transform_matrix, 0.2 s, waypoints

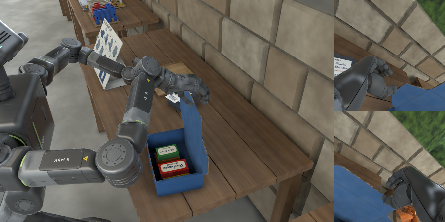R 595 3 358, 31 3 -95, 94 10 31, 24, tips 15 27 125, 21 66 126, 4 66 126, -12 67 121, -27 69 110. L 567 294 213, 50 -83 -26, -86 -52 0, 31, tips 15 -24 125, 21 -69 125, 4 -69 125, -12 -70 122, -28 -72 109. Base. Camera 406 -831 973, 8 79 -61, 99 -15 -6
right matrix: -0.109 0.945 0.309 0.595 0.994 0.104 0.031 0.003 -0.003 0.310 -0.951 0.358; gripper: 0.024; thumb: 0.015 0.027 0.125; index: 0.021 0.066 0.126; middle: 0.004 0.066 0.126; ring: -0.012 0.067 0.121; little: -0.027 0.069 0.110
left matrix: 0.133 -0.856 0.500 0.567 -0.225 -0.517 -0.826 0.294 0.965 -0.002 -0.261 0.213; gripper: 0.031; thumb: 0.015 -0.024 0.125; index: 0.021 -0.069 0.125; middle: 0.004 -0.069 0.125; ring: -0.012 -0.070 0.122; little: -0.028 -0.072 0.109
base: 0.000 0.000 0.000

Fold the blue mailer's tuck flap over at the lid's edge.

right matrix: -0.109 0.945 0.309 0.595 0.994 0.105 0.031 0.003 -0.003 0.310 -0.951 0.357; index: 0.021 0.066 0.125
left matrix: 0.133 -0.854 0.503 0.576 -0.217 -0.521 -0.826 0.288 0.967 0.001 -0.255 0.212; little: -0.027 -0.072 0.109
